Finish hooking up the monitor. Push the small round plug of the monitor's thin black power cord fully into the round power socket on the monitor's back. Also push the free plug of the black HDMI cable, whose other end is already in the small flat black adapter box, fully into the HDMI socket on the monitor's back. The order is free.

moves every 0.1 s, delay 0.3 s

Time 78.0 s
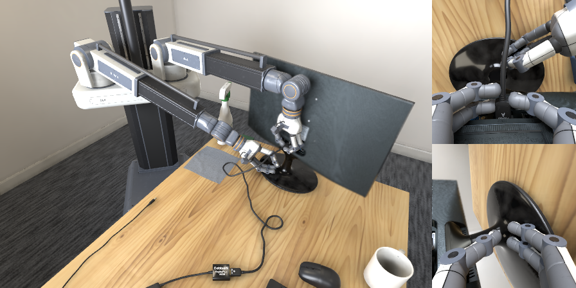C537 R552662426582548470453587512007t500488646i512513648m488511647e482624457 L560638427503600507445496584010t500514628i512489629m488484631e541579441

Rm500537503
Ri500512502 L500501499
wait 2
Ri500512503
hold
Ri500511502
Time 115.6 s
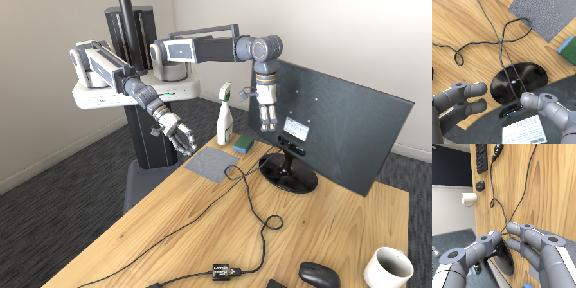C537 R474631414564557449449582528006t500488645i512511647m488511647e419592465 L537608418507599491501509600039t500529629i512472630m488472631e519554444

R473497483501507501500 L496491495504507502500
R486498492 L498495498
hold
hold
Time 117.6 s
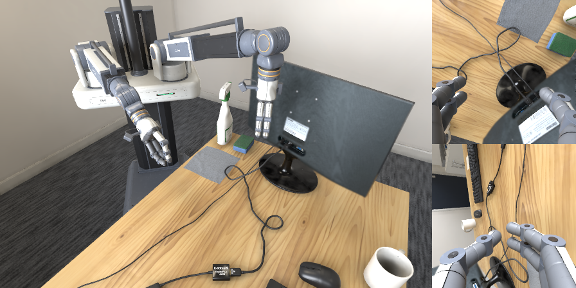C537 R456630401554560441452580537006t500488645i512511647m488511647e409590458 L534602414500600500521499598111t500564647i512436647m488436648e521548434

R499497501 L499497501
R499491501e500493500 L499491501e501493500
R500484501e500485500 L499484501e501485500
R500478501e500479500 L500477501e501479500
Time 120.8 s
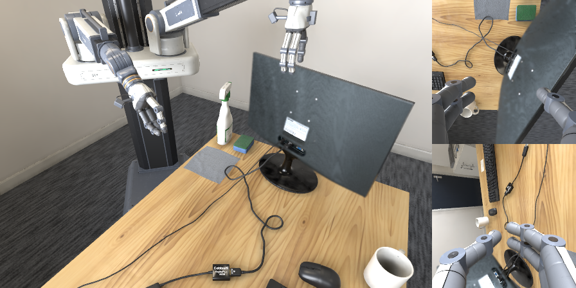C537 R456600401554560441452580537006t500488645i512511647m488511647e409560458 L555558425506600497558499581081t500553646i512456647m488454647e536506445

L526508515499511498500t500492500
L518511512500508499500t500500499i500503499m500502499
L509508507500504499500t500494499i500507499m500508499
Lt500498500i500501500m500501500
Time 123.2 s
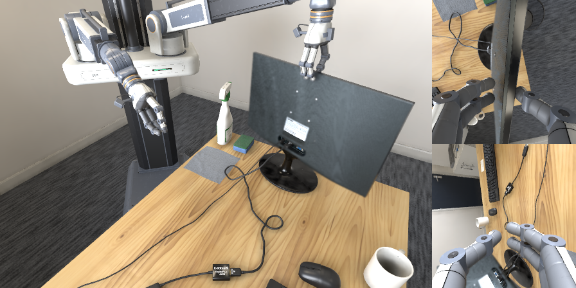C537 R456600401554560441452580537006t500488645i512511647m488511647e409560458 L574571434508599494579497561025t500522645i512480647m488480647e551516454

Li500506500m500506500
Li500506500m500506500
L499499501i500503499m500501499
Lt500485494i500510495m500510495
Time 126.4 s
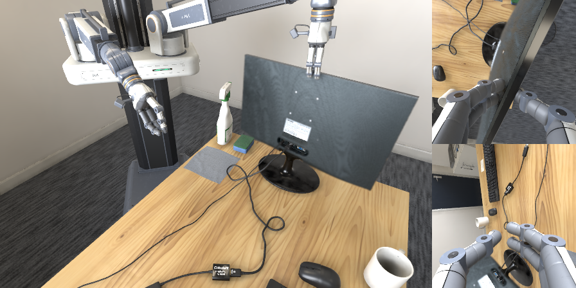C537 R456600401554560441452580537006t500488645i512511647m488511647e409560458 L574570433507599493542503591010t500519645i512494645m488488647e551516454

L498492502499479501500
L498492502499479500500
L498492502499479501500
L498492503499479501500
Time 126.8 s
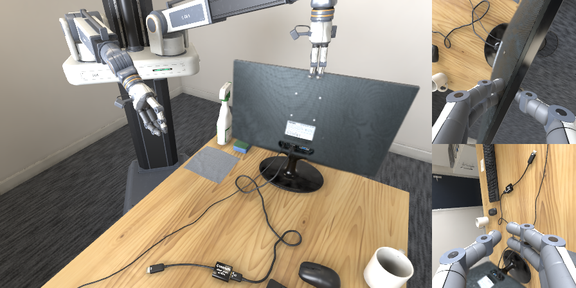C537 R456600401554560441452580537006t500488645i512511647m488511647e409560458 L574570433507599493515506599010t500519645i512494645m488488647e551516454

L498493502499479501500
L498492502499479501500
L498492502499479501500
L498493502499479501500
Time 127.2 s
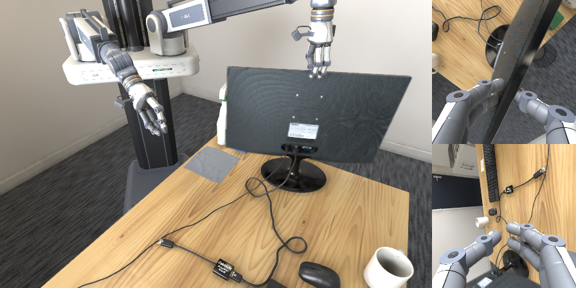C537 R456600401554560441452580537006t500488645i512511647m488511647e409560458 L574570434508599493486508599010t500518645i512494645m488488647e551516455

L498493502499479501500
L498493502499480501500
L498493502499483501500
L497493502499488501500
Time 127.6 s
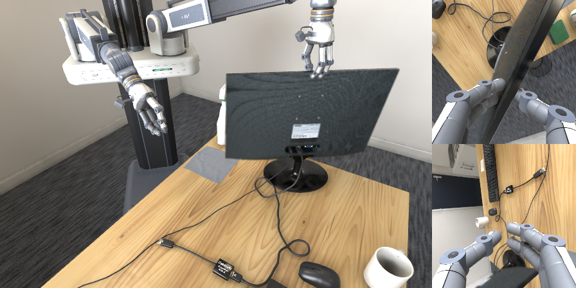C537 R456600401554560441452580537006t500488645i512511647m488511647e409560458 L574570434508599493459510591010t500518645i512494645m488487647e551516454

L498495502499500501500
L498497501500511501500
L498498501500516501500
L498499502500516500500
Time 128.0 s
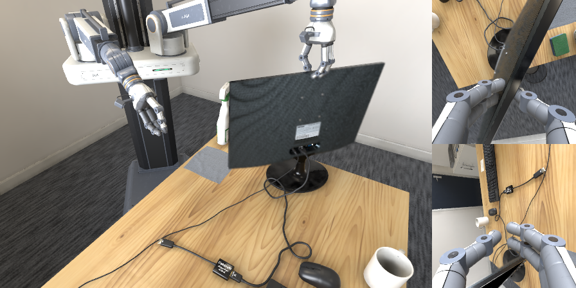C537 R456600401554560441452580537006t500488645i512511647m488511647e409560458 L574570434508599493443511582010t500518645i512494645m488487647e550516455

L499499502500510500500i500526484m500529484
Li500528483
hold
hold
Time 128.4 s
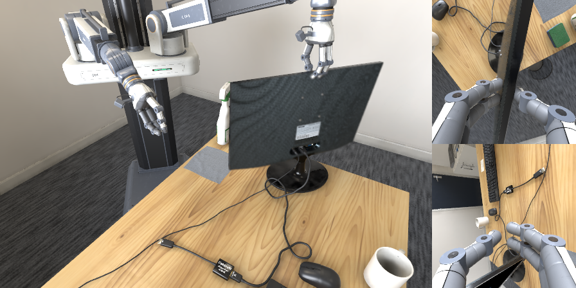C537 R456600401554560441452580537006t500488645i512511647m488511647e409560458 L573570434507599491463511592009t500517645i512492646m488490646e551516455

Rt500492500i500508500m500508500 L499499501501503500500t500481491i500515492m500515493
Rt500483500i500517500m500516500 L499499501501505500500t500499500i500501500m500501500
Rt500476500i500524500m500524500 L499499501500504500500t500501500i500499500m500499500
Rt500477500i500524500m500524500 Lt500503500i500498500m500497500
Ri500516500 Lt500503500i500497500m500496500
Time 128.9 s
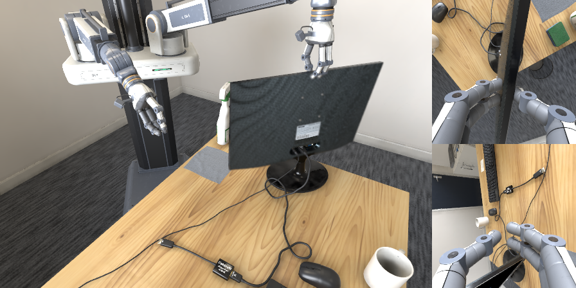C537 R456600401554560441452580537008t500487646i512512647m488512647e409560458 L574570434506599491464510593009t500518645i512492646m488490646e552516455

L498498501t500499500i500501500m500500499
L498490501499500499500t500508500i500488500m500488500
L498480501498500497500t500505500i500491500m500492500
L499473501497500496500t500513500i500484500m500485500
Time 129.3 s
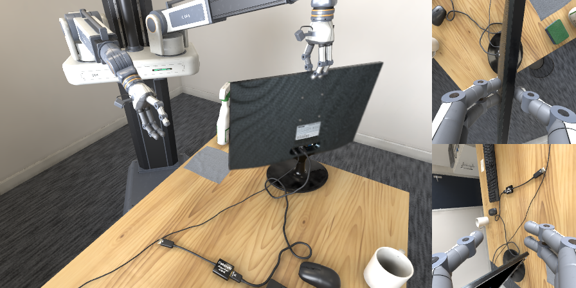C537 R456600401554560441452580537059t500461646i512538647m488538647e409560458 L574570434506599491467510594016t500521645i512488646m488487647e552516455

L498471502496500496500t500505500i500493500m500495500
L494479505t500511500i500488500m500489500
L489487509499500499500t500516500i500483500m500484500
L482489515t500523500i500477500m500476500
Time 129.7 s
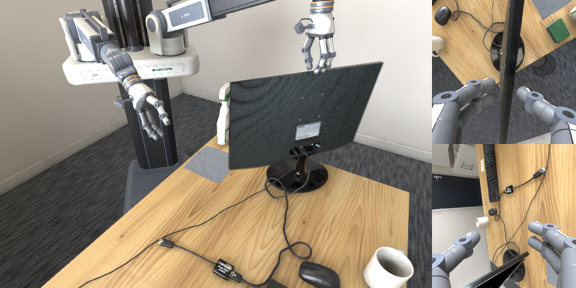C537 R456600401554560441452580537065t500458646i512541647m488541647e409560458 L573564434509599488468514594032t500528645i512479646m488478647e550511457

L476488520t500521500i500478500m500477500
L473491523t500511500
L472495525t500503500
L471497525i500497500
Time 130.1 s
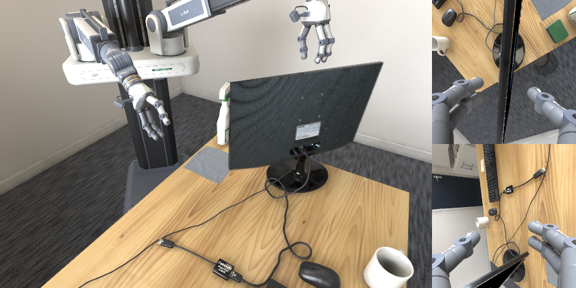C537 R456600401554560441452580537065t500458646i512541647m488541647e409560458 L569557437511598486468517593067t500545646i512461647m488461647e545506462

L471497525
L471498524
L473498523
L478498519
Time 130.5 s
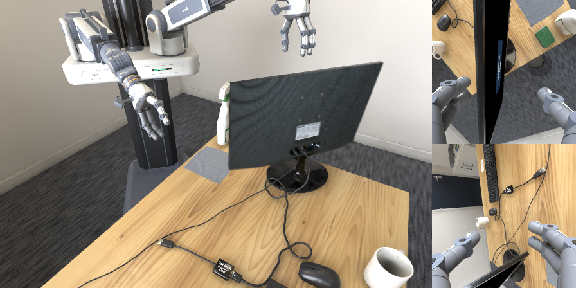C537 R456600401554560441452580537065t500458646i512541647m488541647e409560458 L558555447512598486468517593092t500555646i512447647m488446647e533505471

L485498513
L492498507
hold
hold
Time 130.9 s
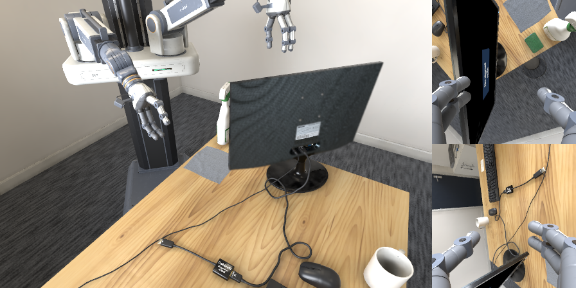C537 R456600401554560441452580537065t500458646i512541647m488541647e409560458 L547555457512598486468517593092t500555646i512446647m488446647e523505480

hold
hold
hold
hold
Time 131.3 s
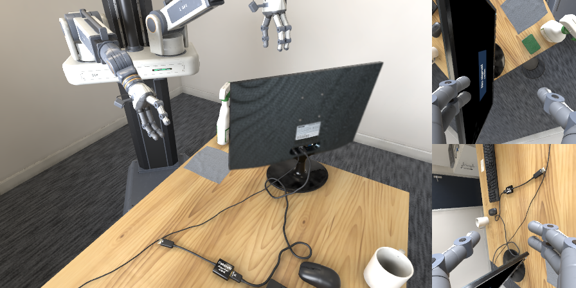C537 R456600401554560441452580537065t500458646i512541647m488541647e409560458 L545555458511598486468517593092t500555646i512446647m488446647e521505482

hold
hold
hold
hold
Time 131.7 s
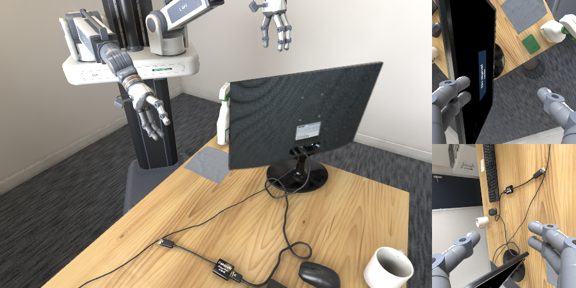C537 R456600401554560441452580537065t500458646i512541647m488541647e409560458 L545555458511598486468517593092t500555646i512446647m488446647e521505482

hold
hold
hold
hold
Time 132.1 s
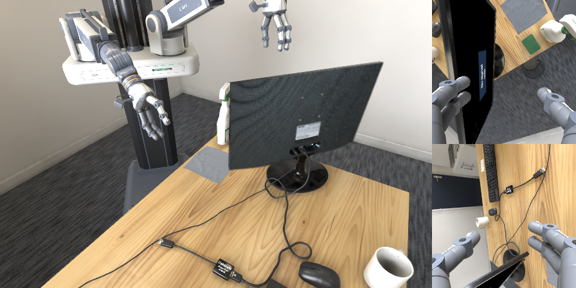C537 R456600401554560441452580537065t500458646i512541647m488541647e409560458 L545555458511598486468517593092t500555646i512446647m488446647e521505482

done
